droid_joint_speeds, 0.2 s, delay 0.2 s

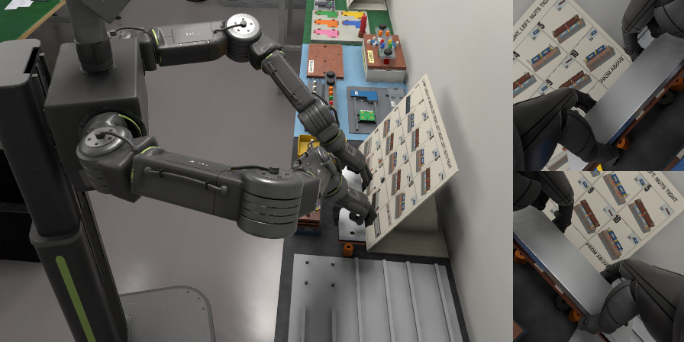R joints 99 42 -122 107 47 -59 94, 560 -178 89, 0 0 -100, 99 -15 0, 52, tips 14 7 105, 20 73 105, 5 71 105, -8 35 47, -18 35 43. L joints 93 11 -114 79 62 -43 61, 599 -50 88, 0 0 -100, -90 43 0, 52, tips 13 -7 105, 19 -73 105, 5 -71 105, -8 -35 47, -18 -35 43. Torso joints 697. Base. Camera 205 -932 899, 14 76 -63, 98 -18 -1

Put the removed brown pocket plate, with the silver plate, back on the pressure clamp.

[-0.03, -0.37, 0.13, 0.19, 0.02, -0.35, 0.43, 0.53, 0.000, 0.000, 0.000, 0.000, 0.000, 0.000, 0.000, 0.000, 0.000, 0.000, 0.000, 0.000, 0.000, 0.000, 0.000, 0.18, 0.57, -0.12, 0.71, -0.19, 0.00, 0.17, 0.53, 0.000, 0.000, 0.000, 0.000, 0.000, 0.000, 0.000, 0.000, 0.000, 0.000, 0.000, 0.000, 0.000, 0.000, 0.000, 0.001, 0.000, 0.000, 0.00]
